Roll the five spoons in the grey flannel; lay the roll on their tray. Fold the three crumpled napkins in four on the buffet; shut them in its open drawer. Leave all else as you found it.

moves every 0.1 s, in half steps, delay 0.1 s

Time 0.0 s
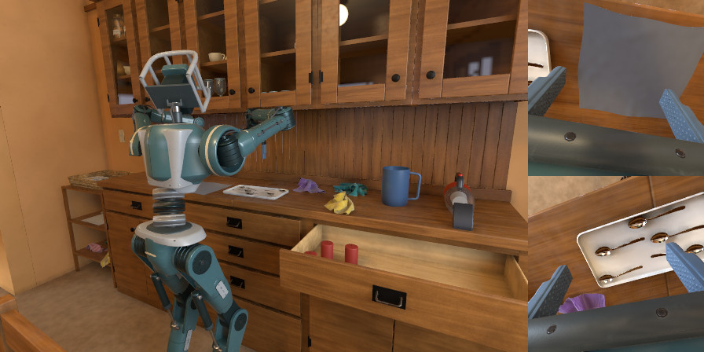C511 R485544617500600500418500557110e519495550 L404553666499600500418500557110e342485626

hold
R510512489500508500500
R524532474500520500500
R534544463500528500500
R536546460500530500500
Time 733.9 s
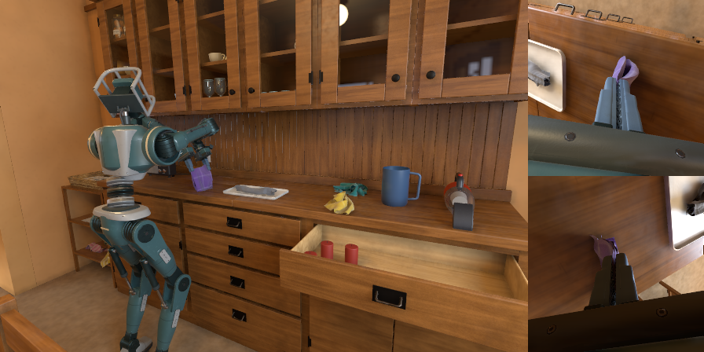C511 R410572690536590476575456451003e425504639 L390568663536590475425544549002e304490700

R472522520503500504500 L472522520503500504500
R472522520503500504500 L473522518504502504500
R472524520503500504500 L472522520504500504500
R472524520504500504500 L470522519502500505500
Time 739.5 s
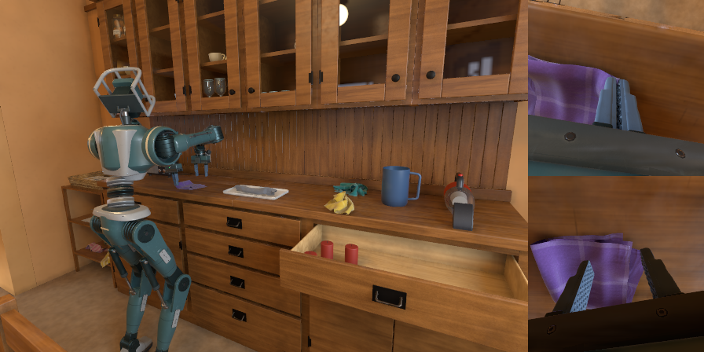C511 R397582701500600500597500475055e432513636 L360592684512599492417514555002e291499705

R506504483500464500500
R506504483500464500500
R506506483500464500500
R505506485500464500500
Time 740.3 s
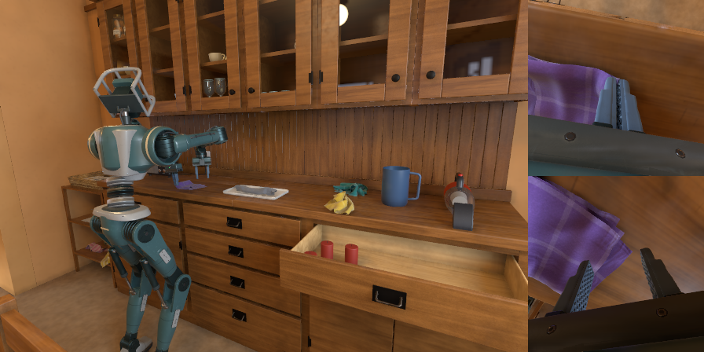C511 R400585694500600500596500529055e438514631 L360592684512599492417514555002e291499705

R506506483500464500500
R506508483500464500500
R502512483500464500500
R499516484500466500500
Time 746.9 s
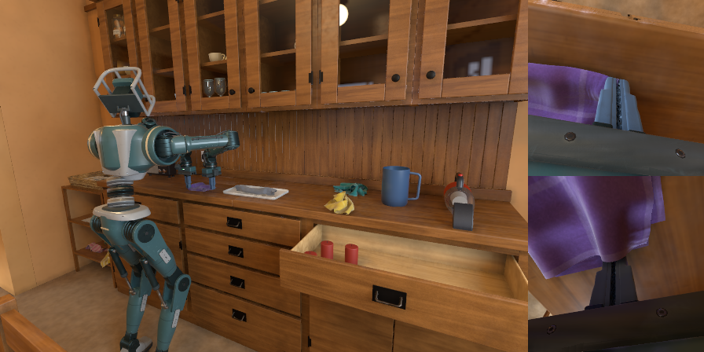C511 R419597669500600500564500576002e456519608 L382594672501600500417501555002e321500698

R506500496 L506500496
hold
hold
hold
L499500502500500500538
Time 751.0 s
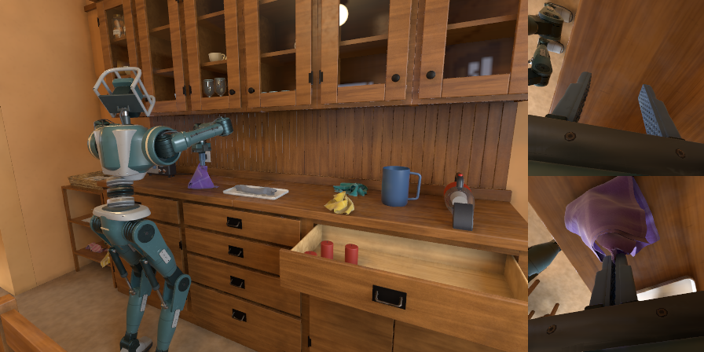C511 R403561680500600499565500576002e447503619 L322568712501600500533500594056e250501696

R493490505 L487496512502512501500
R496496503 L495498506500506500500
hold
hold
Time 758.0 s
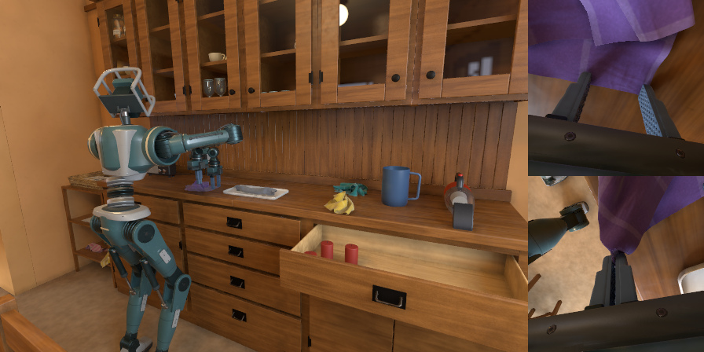C511 R406581641500600499565501576002e461511592 L421597680500600500536500593056e349521678

L500506500500500500494
hold
L500506500500500500497
hold
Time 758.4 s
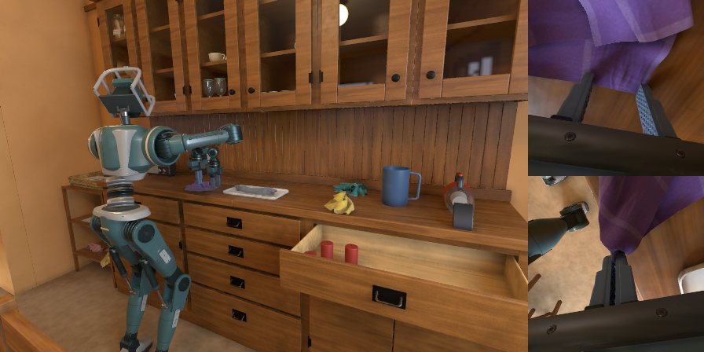C511 R406581641500600499565500576002e461511592 L421597680500600500535500594048e349521678

hold
hold
L500504500500500500494
hold
L500506500
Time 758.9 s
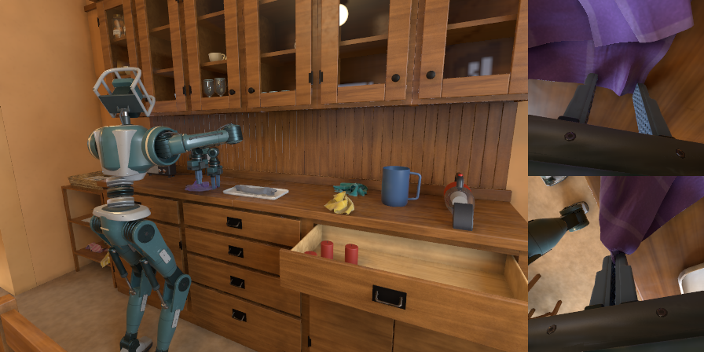C511 R406581641500600499565501576002e461511592 L421597680500600500535500594042e349521678

hold
L500504500500502500494
hold
L500506500
hold
L500506500500500500494
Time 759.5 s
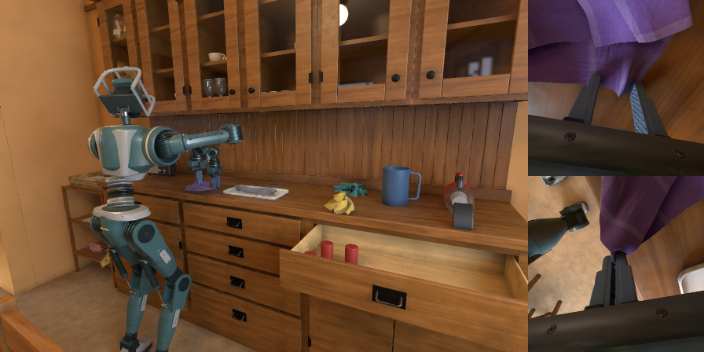C511 R406581641500600499565500576002e461511592 L421597680500600500536500593037e349522678

hold
hold
hold
L500504500500500500494
hold
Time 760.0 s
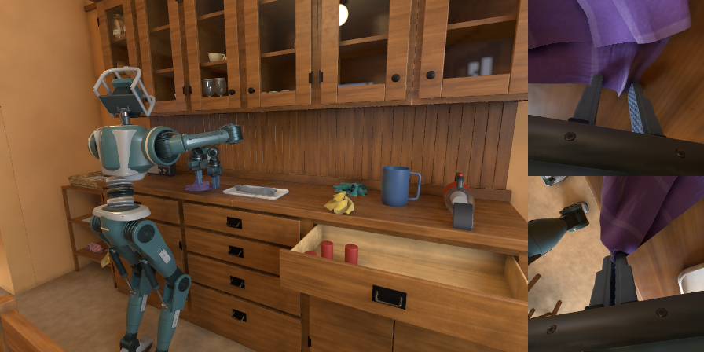C511 R406581641500600500565500576002e461511592 L421597680500600500536500593031e349522678

L500506500
hold
L500504500500500500494
hold
L500506500
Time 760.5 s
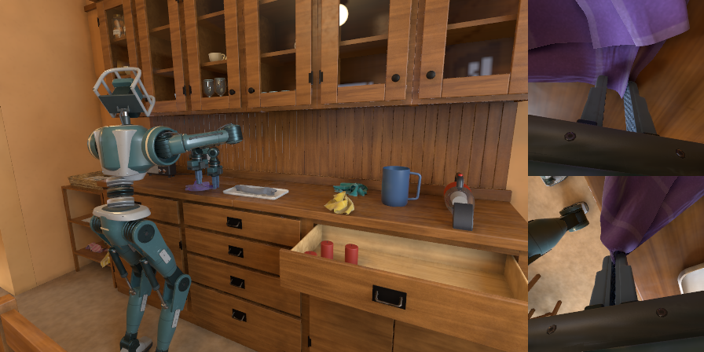C511 R406581641500600500565500576002e461511592 L421597680500600500536500593020e349522678

hold
L500506500501500498494
hold
hold
L499504502
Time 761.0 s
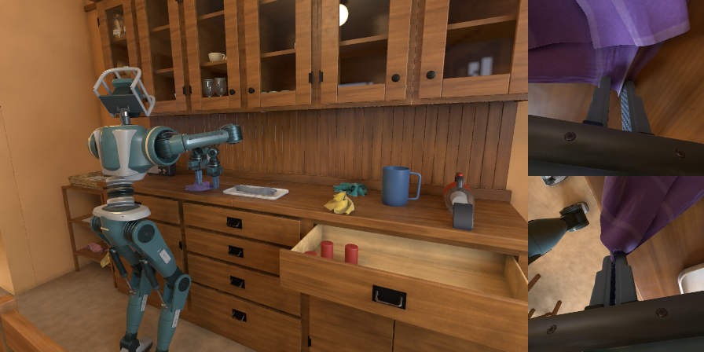C511 R406581641500600500565500576002e461511592 L421597680501600500536500593014e349521678

L499504502500500500495
hold
R500500500 L501506498500500500497
hold
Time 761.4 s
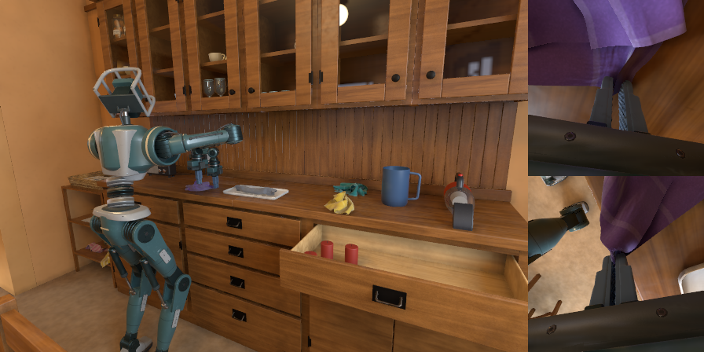C511 R406581641500600499565501576002e461511592 L421597681501600500536500593005e349521679

L499506497500500500497
hold
L500506500
hold
hold
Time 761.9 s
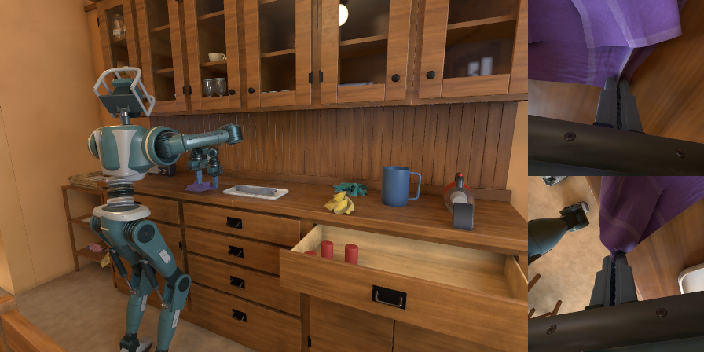C511 R406581641500600499565500576002e461511592 L421597680501600500536500593002e349521678

L500504500500500500504
hold
L500506500
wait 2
R501500503503502499500 L497502501500498500500
R501498503507506499500 L494496504500496500500
R502494505512512499500 L488486510499492502500
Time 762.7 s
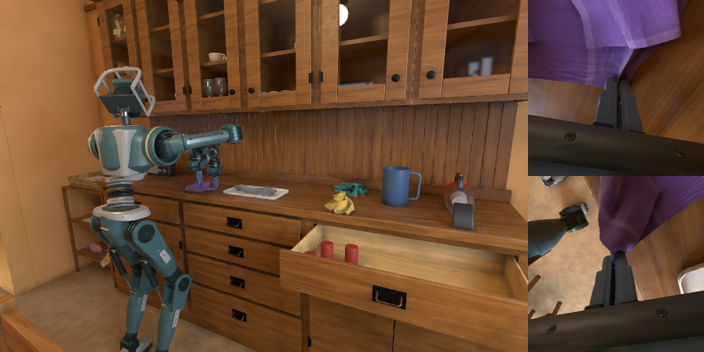C511 R406581641500600501565499576002e461511592 L421597680500600500535500594002e349521679

R502492505514518498500 L482474513499488502500
R501492507516522499500 L479468514500486500500
R502490510519524498500 L478466516500484500500
R504490511517526502500 L477470515500482500500
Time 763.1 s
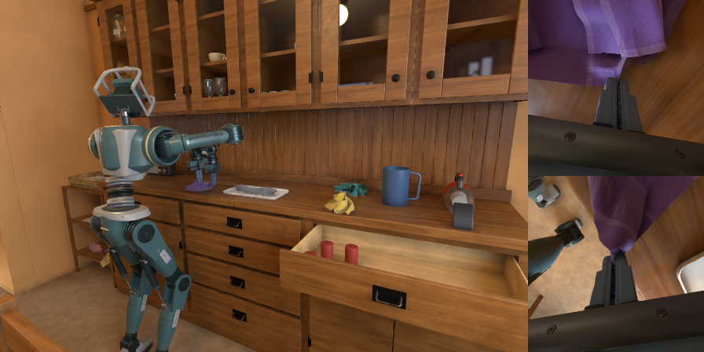C511 R406579642502599512575491565002e462511589 L417592683500600500526500597002e345517683

R501492512513526505500 L477474515501482498500
R501492512510526507500e500494491 L476476517503482499500
R500492513509528509500 L474478516503482499500
R502490514509530509500 L472480515503482499500e474468516
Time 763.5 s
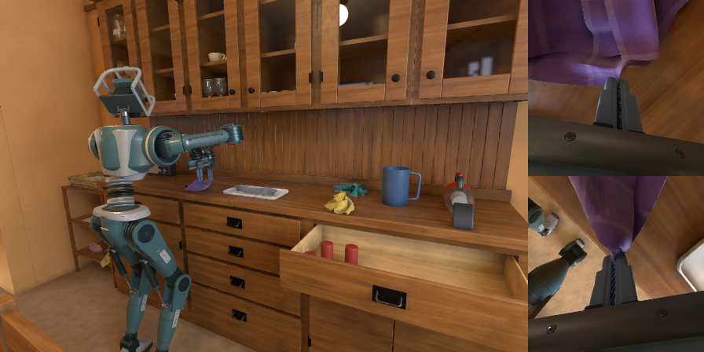C511 R407577645502598521587488548002e462511586 L412586687501600501513499599002e340512687

R500490513509528509500 L473482513501482498500
R501490512511528510500 L475480514502482496500
R503492513509528509500 L474478516504482497500
R503492513509528509500 L474480516503482499500
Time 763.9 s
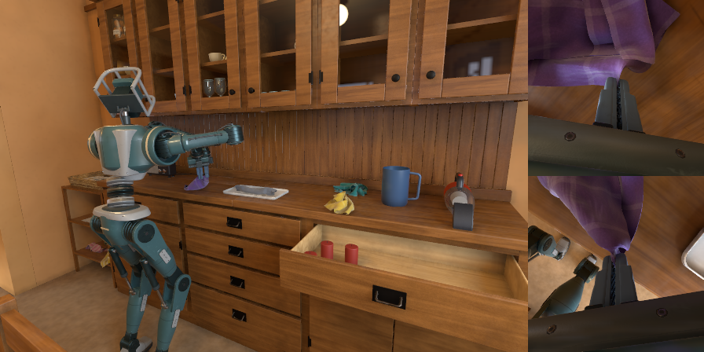C511 R407575648500596528596492527002e463512584 L406582690503600503499497600002e334505691

R502490514509528509500 L474480516504482497500
R502490519507528508500 L473480518504480496500
R503488526506528505500 L471478517506476492500
R506486532506528505500 L470478520507474490500e460462509
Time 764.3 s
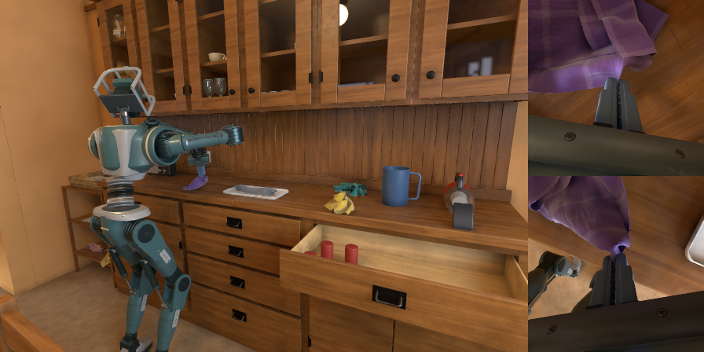C511 R407573651501594533600497506002e463512583 L401577694505600507484494599002e327500694

R507484535504530504500 L469476522508474488500
R507484535504530504500 L470476520508474488500
R507484535504530504500 L470476520508474488500
R507484535504530504500 L469476522509474487500
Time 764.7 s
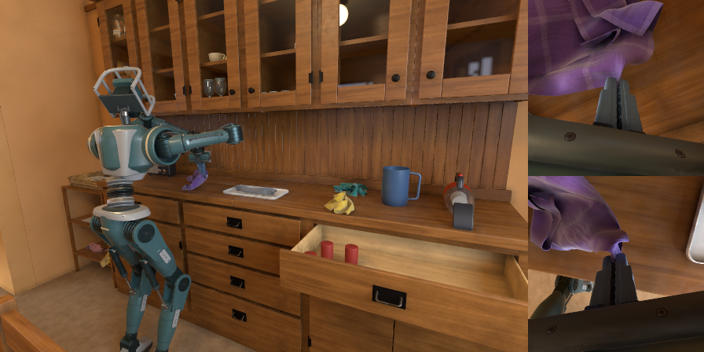C511 R409570659505593536599501483002e462511589 L394572698511598515464490593002e318492696

R507484535504528504500e491486527 L469476522509472487500
R508482538505526503500 L470478523509474487500
R508482538507524499500 L474478521509476487500
R510480538512518495500 L483478521511480483500e471470492
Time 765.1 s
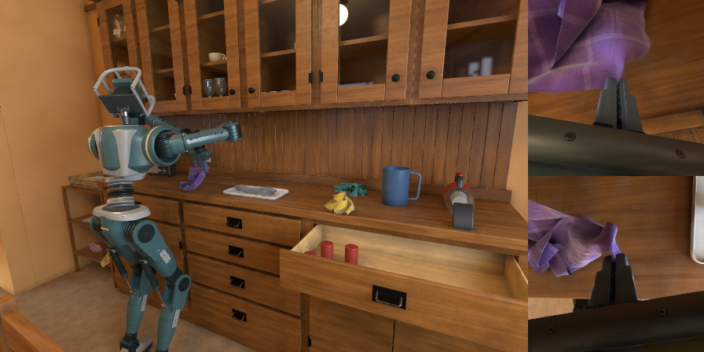C511 R411566667510592537593504463002e460509595 L387567703518595525446489583002e309486697

R512478542516514490500 L489476521513482479500
R512478542517510488500 L489476521513482478500
R512478542517510488500 L489478521513482478500
R512478542517510488500 L491478522513482478500
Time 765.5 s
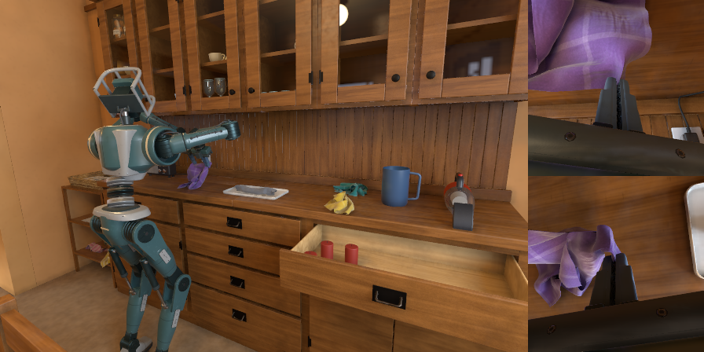C511 R413561676521586546589503455002e458507600 L384562708528589536433491574002e303480695

R514476543517512488500 L491478522513482479500e477494502
R514476543517512488500 L491478522514482480500e475508510
R512476542517510488500 L490476524515482479500
R512478539515510488500 L491476522515484479500
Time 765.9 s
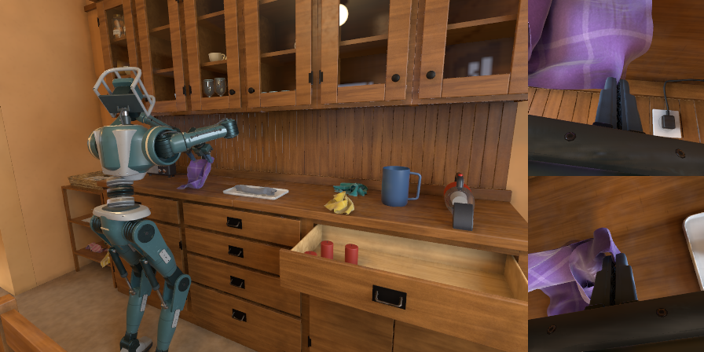C511 R416556685532578554585501448002e455505606 L383557713536579550423495563002e297479696

R513476536517508488500e485486521 L495476522514486480500
R516470535521504486500 L506472528518492482500
R520462535523502485500 L516464535522498484500
R522460536524500483500 L521460538524500483500
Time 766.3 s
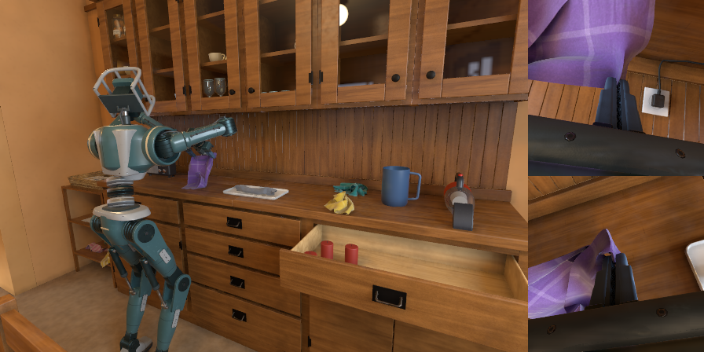C511 R419550693542566562583500444002e453503610 L383551718542566562418500557002e294479696

R524458537524500483500 L521458538524500483500
R523456539526500484500 L523456539525500481500e504504502
R523456539527500482500 L523456539527500482500e506504501
R522454536527500482500 L522454536526500484500e508506502
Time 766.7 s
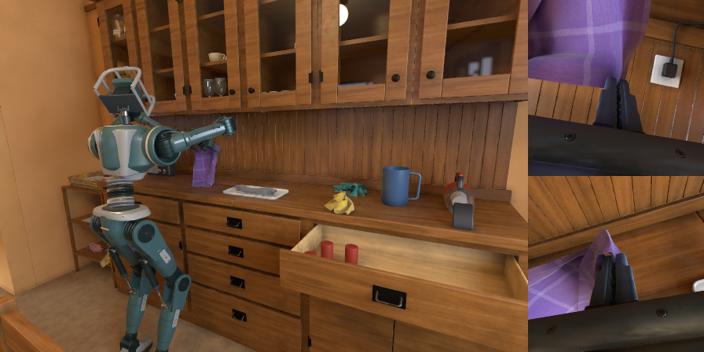C511 R425541701549548573583500444002e452502611 L388542727550548572418500557002e294480697

R523450534524500483500 L522452536524500483500e504508504
R521448533523500485500 L521448533524500483500e504508504
R520448530523500485500 L520448530523500485500e507506504
R517454524520500488500 L516454526520500488500e506504501
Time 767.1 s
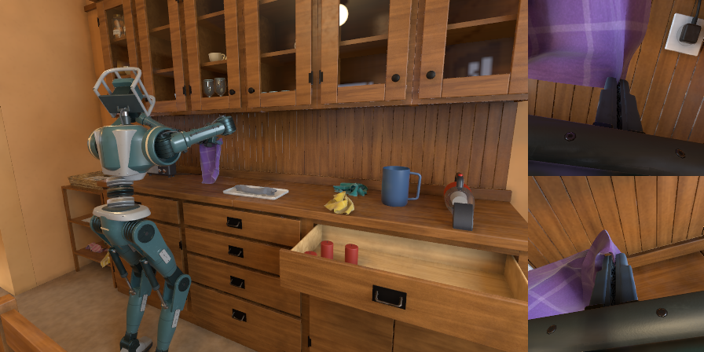C511 R429530709554527580583500444002e451501612 L393531734555527579418500557002e296482697

R512464520516500490500 L512464520514500489500e506504501
R509474513511502492500 L509474513511500492500
R507484508507502495500 L507484508507500495500
R504492504504500497500 L503494504
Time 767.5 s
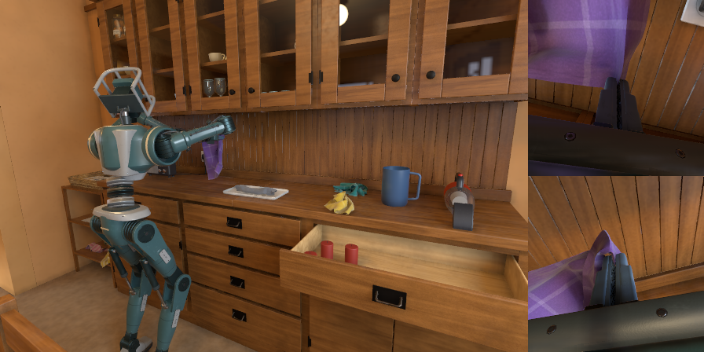C511 R432523713556515582582500443002e451501613 L395524738556515581418500557002e297482698

hold
hold
hold
L500500500
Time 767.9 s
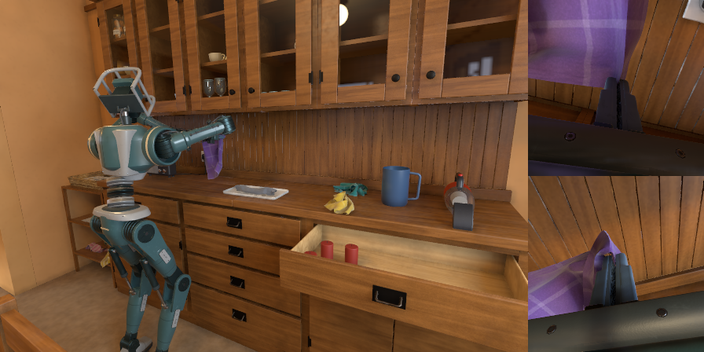C511 R432522713556514582583500444002e451501613 L395523738556514581418500557002e297483698

hold
hold
hold
hold
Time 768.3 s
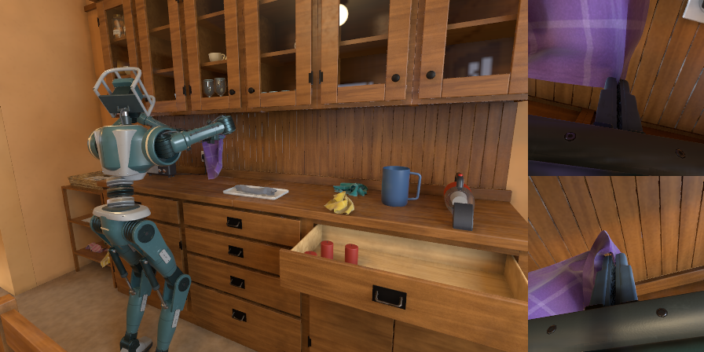C511 R432522713556514582583500444002e451501613 L395523738556514581418500557002e297483698

hold
hold
hold
hold
R496500494 L497500496
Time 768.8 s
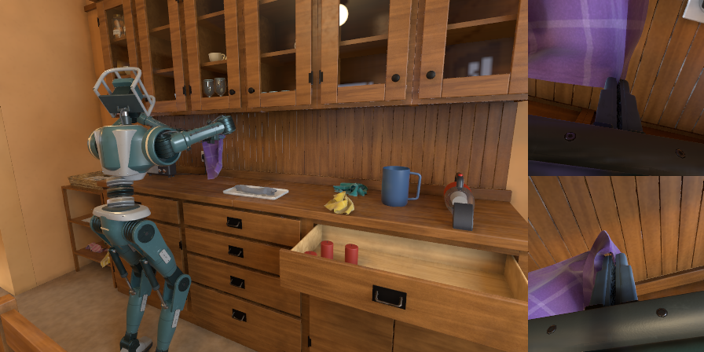C511 R432522713556514582583500444002e451501613 L395523738556514581418500557002e297483698

R493500487499500502500 L492500489
R488500480496500503500 L486498479497500501500
R480500472e498488495 L480498472496500503500
R472500461496500503500e499484493 L474498462496500504500e483480489
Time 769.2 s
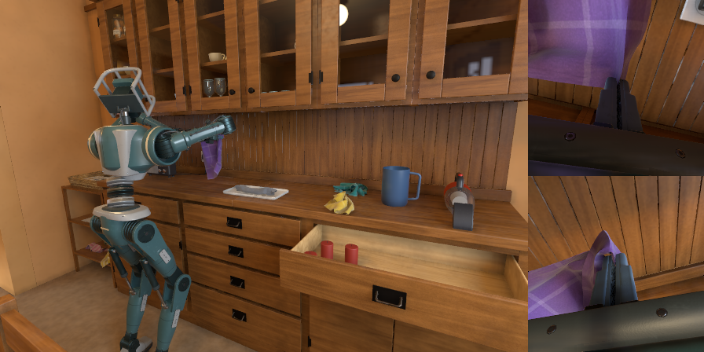C511 R430522710555516582583500444002e451501612 L393523735556516581418500557002e295482698

R467500454494502504500 L467498454494498504500e479476487
R465502449493502505500 L463500448494498504500e477478488
R463502445493500505500 L463500445493500505500e475480487
R464502446490500506500 L463498445490500506500e474478485
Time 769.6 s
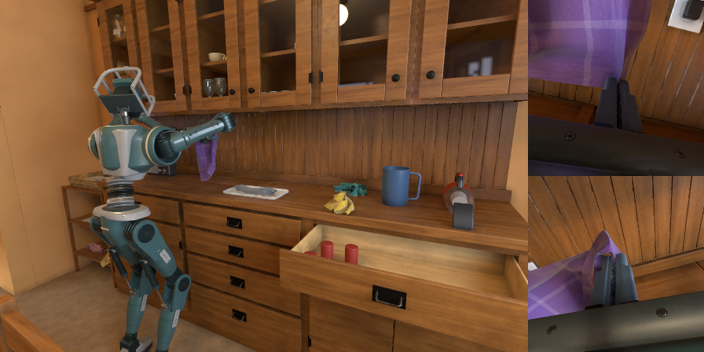C511 R423523699555521581583501444002e451497610 L386523725555521581417500556002e291478695

R465500449487500507500 L463498448489500508500e475478483
R467500450481500511500 L466500452483498512500e474476480
R468500453477500515500 L470502453477500515500e471474478
R468500453475502519500 L468500453473500518500e467476477
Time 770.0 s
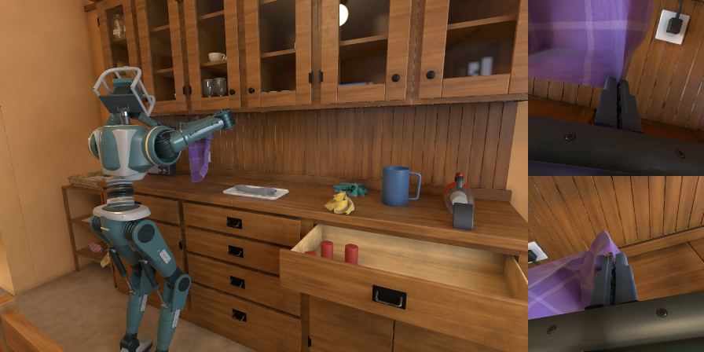C511 R415523688553534578583500444002e451494608 L378523714553533578417500556002e285473692

R468502453473502518500 L466500452473500518500e470478476
R466502452474500516500 L466500452474500516500e471480477
R466500452474500516500 L468500453476500517500e474484480
R469500455476500517500 L471502454476500517500e479490485
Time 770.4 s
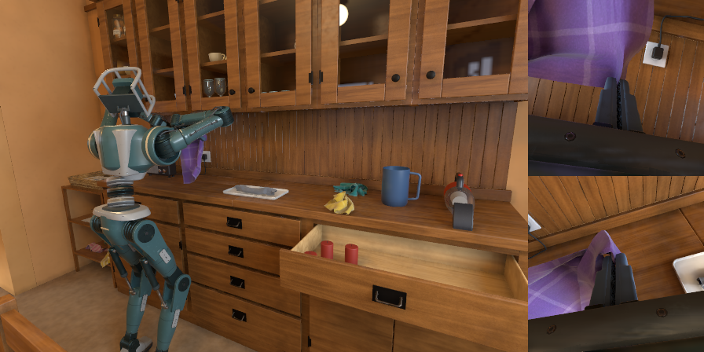C511 R408523678548554569582500443002e450490607 L371522703548554569417500556002e278468687

R475500461476500517500 L475502461476500517500e482494487
R479500467476500517500 L478500469476498517500e487496491
R482500473474500516500 L480500472476500517500e492498498
R481500475474500516500e496486496 L481500475473500518500e495500502
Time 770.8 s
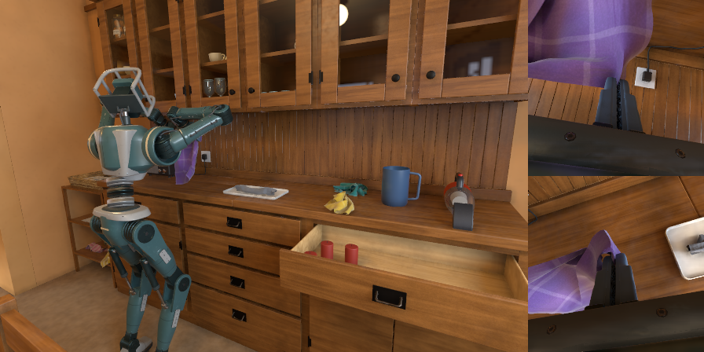C511 R402522669539571558583500444002e449488606 L365522695539571558417500556002e274466684

R481500475473500518500e495478488 L481502475473500518500
R482500473475500519500e496486489 L482500473473500518500
R482498473476500517500 L483498471474500516500
R482498473474500516500 L483498471476500517500
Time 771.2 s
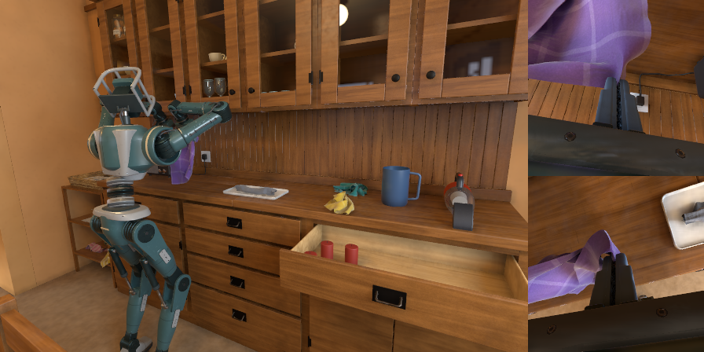C511 R398522664529586543583500444002e448485605 L362522689529586542418500557002e273466684

R482500473474500516500 L481498475475500519500
R486500479476500517500 L486500479473500518500
R490500484475502519500 L490502484474500516500
R491502487473500518500e497498501 L491502487476500517500
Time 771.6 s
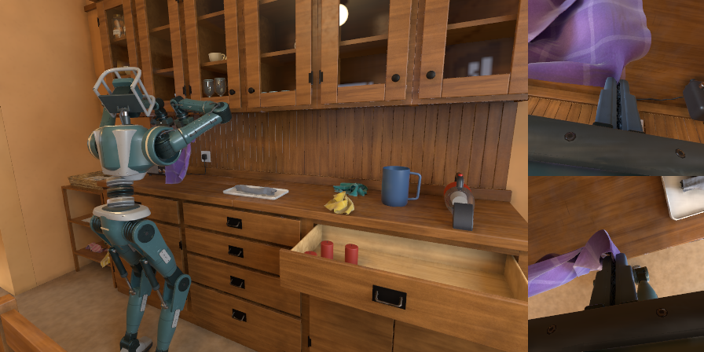C511 R395522659517595526583500444002e448486606 L358522684518595525418500557002e274468686

R491502487474500516500e496488496 L491500487475500519500
R489500486477500515500e497494501 L489500486476500517500
R491498487478500516500 L491500487477498515500
R494500490483500512500 L494500490483498512500
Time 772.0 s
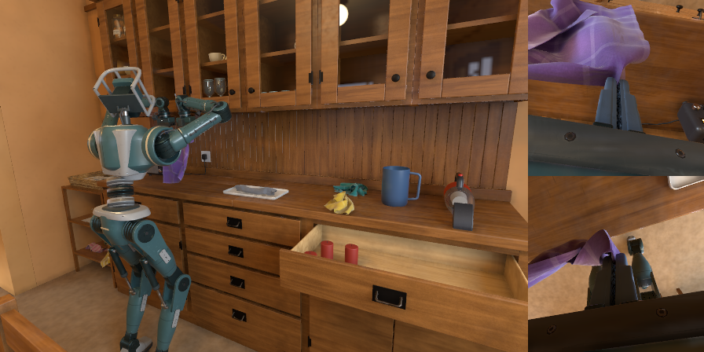C511 R393522656505600507583500444002e447485606 L356522681505600507418500557002e278469688

R496500494487500507500 L496500494489500508500
hold
hold
hold
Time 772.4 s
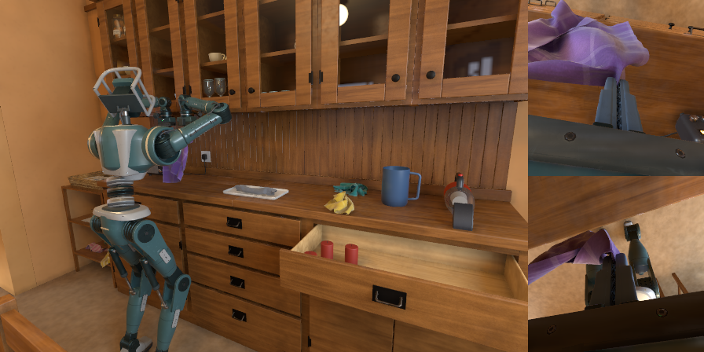C511 R392522654500600500583500444002e447486607 L355522680500600500417500556002e281470689

hold
hold
hold
hold
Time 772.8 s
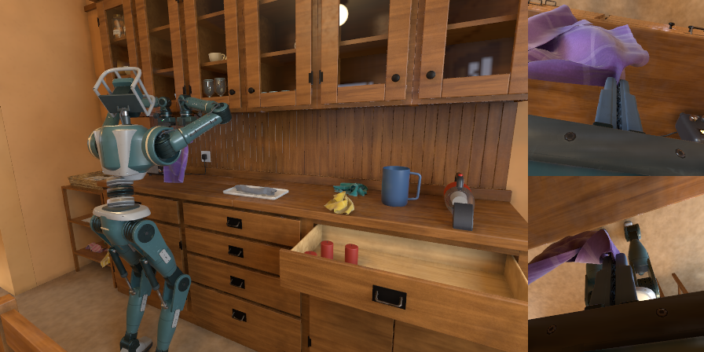C511 R392522654500600500583500444002e447486607 L355522680500600500417500556002e281470689

hold
hold
hold
hold
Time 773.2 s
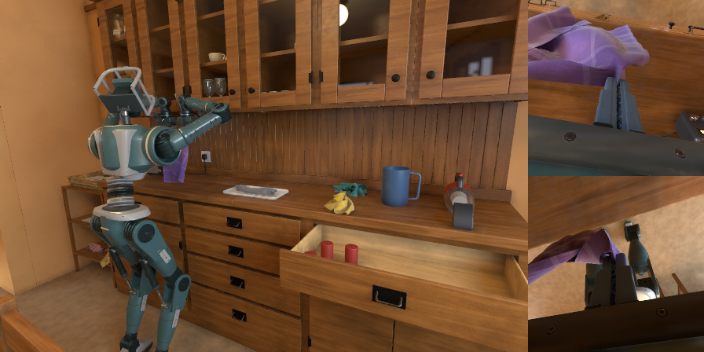C511 R392522654500600500583500444002e447486607 L355522680500600500417500556002e281470689

hold
hold
hold
hold
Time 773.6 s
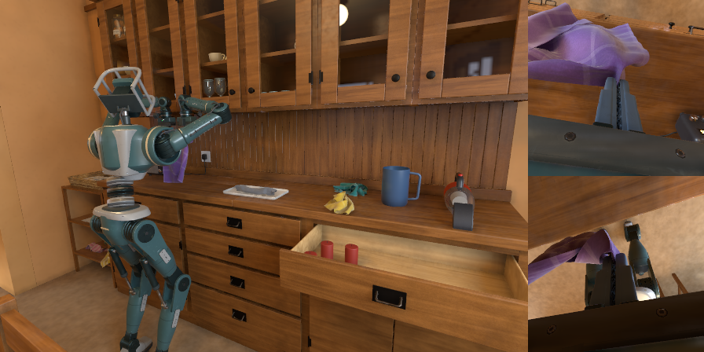C511 R392522654500600500583500444002e447486607 L355522680500600500417500556002e281470689

hold
hold
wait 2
R500500500502496501500
R500500500502490501500
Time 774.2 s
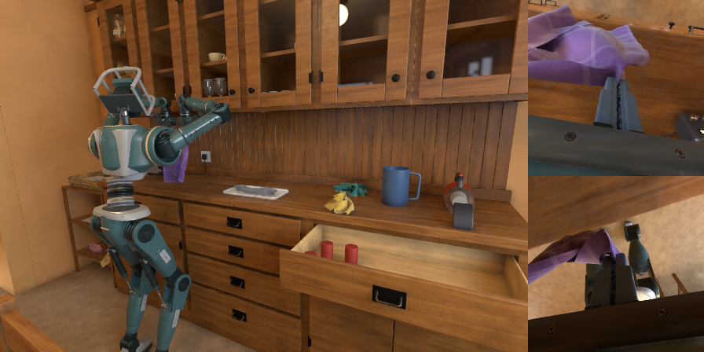C511 R392522654500600500583500444002e447486607 L355522680500600500417500556002e281470689

R500500500504482502500 L500500500498500499500
R501500503504474504500
R501500503506468505500 L501500498499500497500
R500500500507464504500 L503500499499500497500
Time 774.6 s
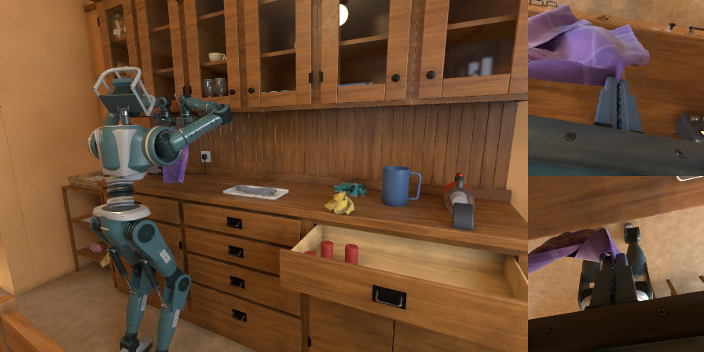C511 R392522655498600502589503455002e448488607 L355522680500600499417501556002e280471690

R498500499507462504500
R499500502507464504500 L500500500498500499500
R499500502506464505500 L500500500499500497500
R500500500506464505500 L501500498499500497500
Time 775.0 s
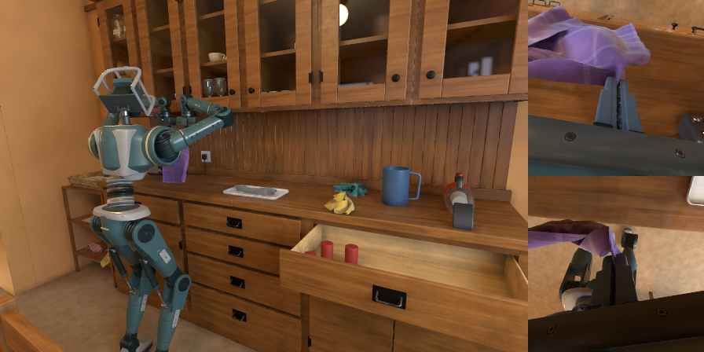C511 R392522655494600507598508481002e451491606 L356522680502600499417502556002e280471690

R500500500507464504500 L501498498499500497500
R500500500507464504500
R497500501507464504500 L500500500498500499500
R497500501508462502500 L500500500496500498500
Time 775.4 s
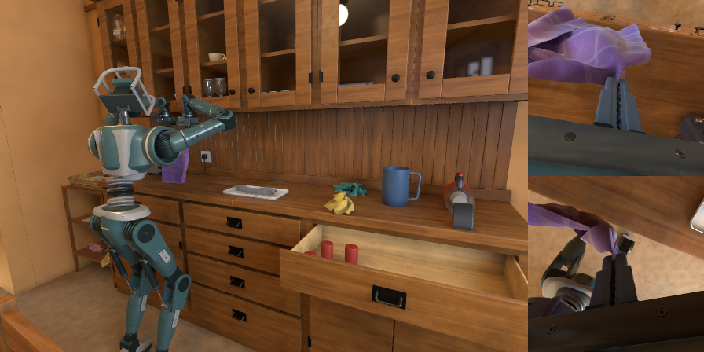C511 R392522655488599510599511509002e452495606 L356522680504600498418504556002e279471690

R499500502509462500500 L502500501
R499500502507464499500e504508496 L503500499499500497500e497496496
R500500500507464499500
R500500500510464498500
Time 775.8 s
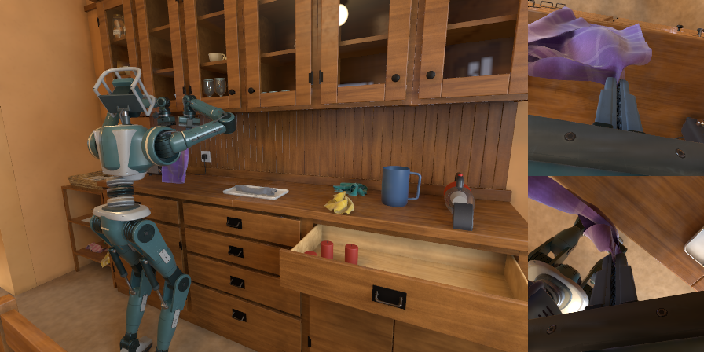C511 R392522655485598512592510537002e454498605 L356522680505600496418506556002e279471690

R499500502510464498500 L500500500498500499500
R499500502507464499500
R498500499507464499500 L501500498499500497500
R498500499510464498500
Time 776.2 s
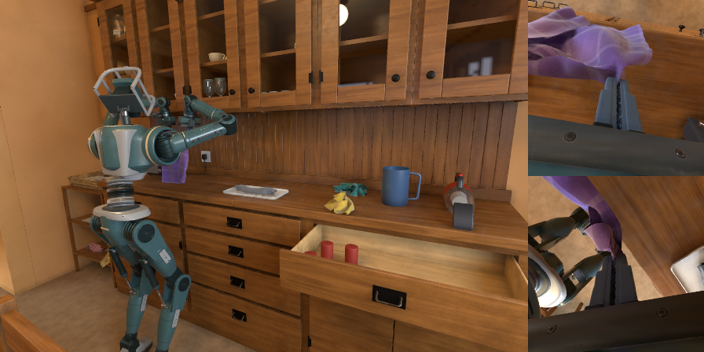C511 R391522655482597514579506561002e454501606 L356522680506600496418507556002e278471690

R500500500510462498500
R499500502508462497500 L502500501498500499500
R499500502506464496500
R498500499505464494500 L502500501500500500500
